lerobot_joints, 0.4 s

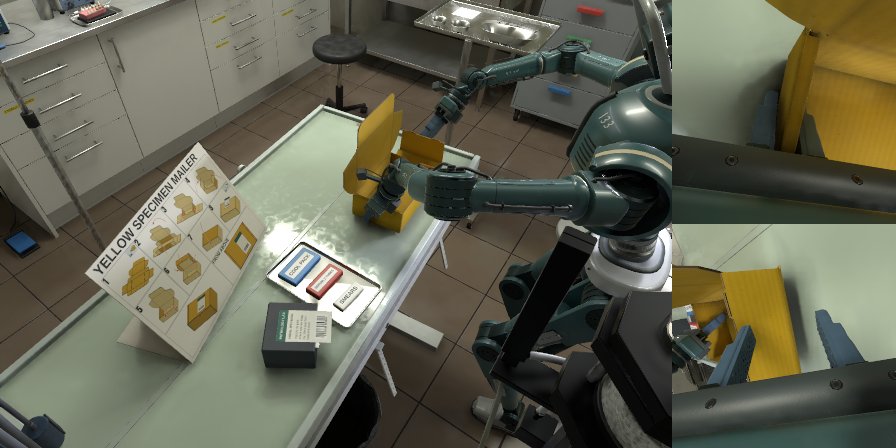R joints 73 49 -85 94 -84 41 -138, 550 -126 99, 33 61 -72, 2 -76 -65, 61. L joints 94 35 -125 91 66 -46 72, 568 202 18, 42 1 -91, 1 -100 0, 14. Torso joints 416. Base. Camera 158 1011 909, 38 -59 -72, -84 -54 0
{"right_j1.pos": 72.8, "right_j2.pos": 48.9, "right_j3.pos": -85.5, "right_j4.pos": 93.6, "right_j5.pos": -84.1, "right_j6.pos": 40.7, "right_j7.pos": -137.8, "right_grip.pos": 56, "left_j1.pos": 94.4, "left_j2.pos": 35.1, "left_j3.pos": -124.7, "left_j4.pos": 90.6, "left_j5.pos": 65.5, "left_j6.pos": -46.2, "left_j7.pos": 71.7, "left_grip.pos": 13, "t1.pos": 415.7, "forward.pos": 0.0, "left.pos": 0.0, "turn_left.pos": 0.0}

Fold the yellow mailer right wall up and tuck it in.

{"right_j1.pos": 64.7, "right_j2.pos": 47.5, "right_j3.pos": -80.4, "right_j4.pos": 89.9, "right_j5.pos": -73.6, "right_j6.pos": 35.1, "right_j7.pos": -148.8, "right_grip.pos": 74, "left_j1.pos": 92.9, "left_j2.pos": 34.4, "left_j3.pos": -125.2, "left_j4.pos": 89.9, "left_j5.pos": 62.6, "left_j6.pos": -45.5, "left_j7.pos": 74.2, "left_grip.pos": 13, "t1.pos": 414.9, "forward.pos": 0.0, "left.pos": 0.0, "turn_left.pos": 0.0}
